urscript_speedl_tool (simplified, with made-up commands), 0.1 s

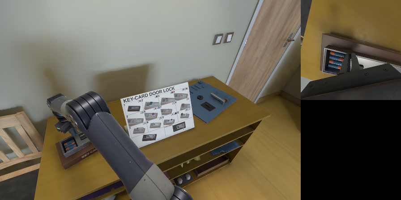R -417 644 490, 0 100 0, 34 0 94, 8. Base. Camera 734, 0 64 77, 100 0 0

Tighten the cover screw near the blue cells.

speedl(in_tool([-0.008, 0.011, 0.000, -0.01, 0.00, 2.10]), a=5)
rq_move(243)
set_base([0.000, 0.000, 0.00])
